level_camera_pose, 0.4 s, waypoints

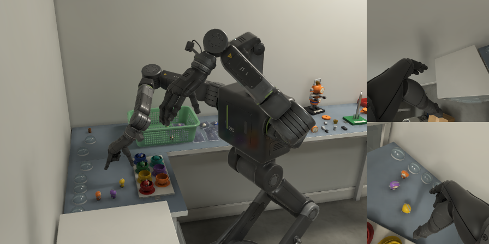R -274 861 1402, 0 100 0, -97 0 -26, 69, tips 15 -11 123, 15 103 125, 6 44 74, -10 40 66, -21 39 60. L -6 436 989, 0 100 0, 84 0 54, 96, tips 15 12 123, 21 -106 124, 4 -106 125, -13 -107 122, -28 -104 102. Base. Camera 952, 0 42 91, 100 0 0
R431715600500600500403500474069t500500500i500500500m500500500r500500500l500500500 L498609497500600500584500554096t500500500i500500500m500500500r500500500l500500500 B500500500

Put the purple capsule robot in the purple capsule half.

R431714599500600500404500471059t500511502i500493501l500500499
